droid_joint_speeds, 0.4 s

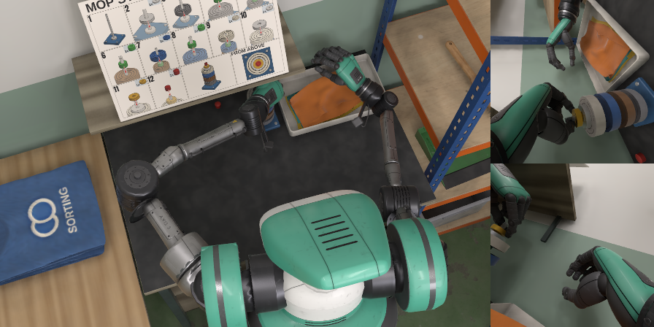R joints 46 5 5 45 115 -58 -105, 712 -119 132, 61 71 -34, 27 21 94, 20, tips 15 29 124, 21 64 125, 4 65 125, -12 64 122, -28 67 109. L joints 100 37 -103 101 34 -43 12, 633 56 167, 68 29 -67, -41 91 -1, 0, tips 6 -41 120, 16 -63 125, 6 -45 63, -10 -43 56, -22 -42 51. Torso joints 250. Base. Camera -278 143 1709, 41 -1 -91, -12 -99 -4

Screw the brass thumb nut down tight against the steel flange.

[0.01, 0.00, 0.00, -0.02, 0.00, 0.00, -0.01, 0.79, 0.000, 0.000, 0.000, 0.000, 0.000, 0.000, 0.000, 0.000, 0.000, 0.000, 0.000, 0.000, 0.000, 0.000, 0.000, 0.00, -0.02, 0.01, -0.06, 0.01, 0.05, -0.03, 1.00, 0.000, -0.009, -0.002, 0.003, 0.007, -0.004, 0.000, 0.000, 0.000, 0.000, 0.000, 0.000, 0.000, 0.000, 0.000, 0.000, 0.000, 0.000, 0.000]
